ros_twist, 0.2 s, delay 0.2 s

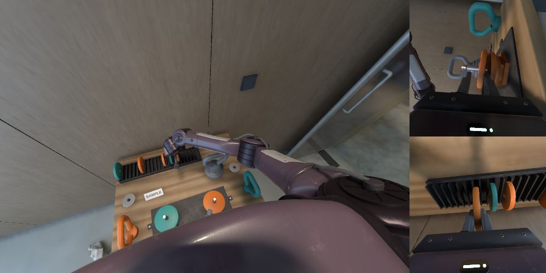R 580 7 113, 41 -1 -91, 1 100 0, 13. L 221 -79 71, 74 -68 1, 1 0 -100, 31. Base. Camera 131 -25 821, 57 -19 -80, -31 -95 0

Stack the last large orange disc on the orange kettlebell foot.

right_twist: {linear: {x: -0.121, y: -0.035, z: 0.143}, angular: {x: 0.61, y: -0.11, z: -0.12}}
right_gripper: {position: 0.001}
left_twist: {linear: {x: 0.008, y: 0.093, z: 0.048}, angular: {x: 0.41, y: 0.07, z: -0.07}}
left_gripper: {position: 0.030}
cmd_vel: {linear: {x: 0.000, y: 0.000}, angular: {z: 0.00}}
